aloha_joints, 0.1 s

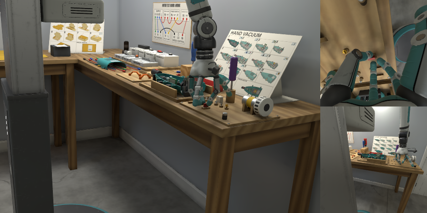R joints 36 54 106 -14 17 -134, 463 -309 886, 2 -10 -99, -37 93 -10, 17, tips 0 -17 147, 111 -36 130, 10 13 146, -10 13 147, -111 -36 130. Torso joints 856. Base. Camera -221 -1229 1179, 46 84 -27, 88 -47 4
[0.620, 0.937, 1.841, -0.243, 0.296, -2.337, 0.11, 0.000, -0.017, 0.147, 0.111, -0.036, 0.130, 0.010, 0.013, 0.146, -0.010, 0.013, 0.147, -0.111, -0.036, 0.130, 0.856, 0.000, 0.000, 0.000]

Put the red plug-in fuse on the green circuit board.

[0.621, 0.919, 1.850, -0.236, 0.304, -2.345, 0.11, 0.000, -0.017, 0.147, 0.113, -0.036, 0.128, 0.010, 0.014, 0.147, -0.010, 0.013, 0.147, -0.111, -0.037, 0.129, 0.856, 0.000, 0.000, 0.000]
